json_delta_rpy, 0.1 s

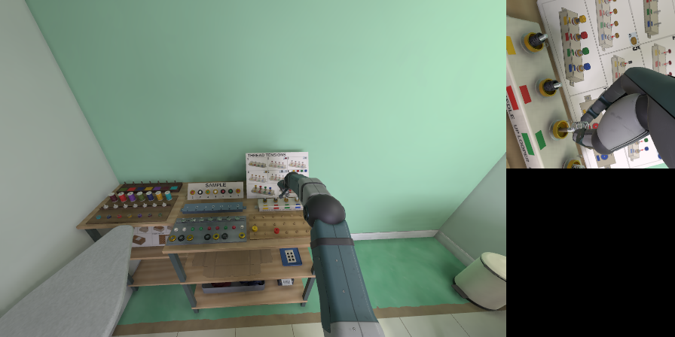R 822 48 106, 19 -33 -93, 86 51 0, 3, tips 15 33 124, 16 57 125, 6 45 62. Camera 30 180 764, 85 7 -52, 8 -100 0

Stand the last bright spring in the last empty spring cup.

{"arm": {"position": {"x": 0.7, "y": -0.5, "z": 0.2}, "grip": 0.00}}
